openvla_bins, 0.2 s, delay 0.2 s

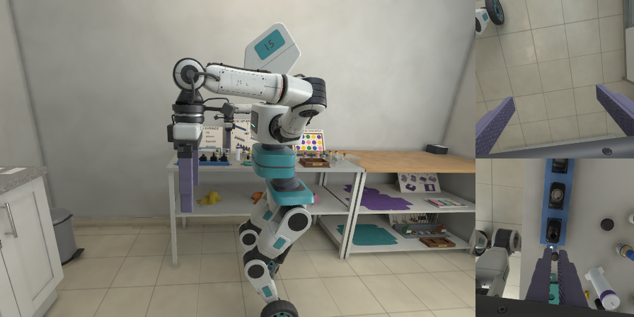R -68 -81 1501, -4 96 28, -5 -28 96, 11. L -111 79 520, -4 96 28, 9 28 -96, 128. Base. Camera 469, 4 -96 -28

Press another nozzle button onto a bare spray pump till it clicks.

128 128 128 128 128 128 0 128 128 128 128 128 128 255 162 128 128
